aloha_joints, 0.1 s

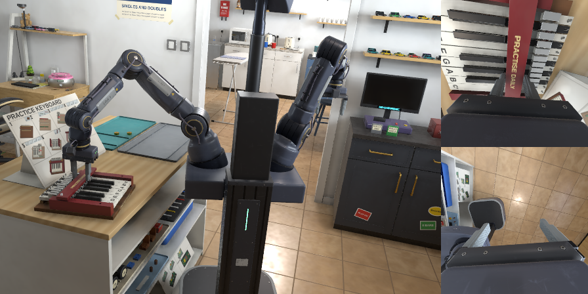R joints 32 -9 2 104 -18 75 -27, 285 -425 1108, 0 0 -100, 0 -100 0, 110. L joints 84 31 -54 91 49 63 20, -135 609 922, 9 4 -100, 13 99 5, 37. Torso joints 536. Base. Camera -1402 216 1544, 93 -8 -35, -5 -100 8
[1.461, 0.537, -0.939, 1.592, 0.857, 1.101, 0.351, 0.34, 0.556, -0.154, 0.035, 1.813, -0.306, 1.317, -0.469, 1.00, 0.536, 0.000, 0.000, 0.000]

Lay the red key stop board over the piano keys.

[1.467, 0.541, -0.939, 1.586, 0.856, 1.107, 0.355, 0.25, 0.557, -0.155, 0.035, 1.812, -0.306, 1.317, -0.469, 1.00, 0.536, 0.000, 0.000, 0.000]
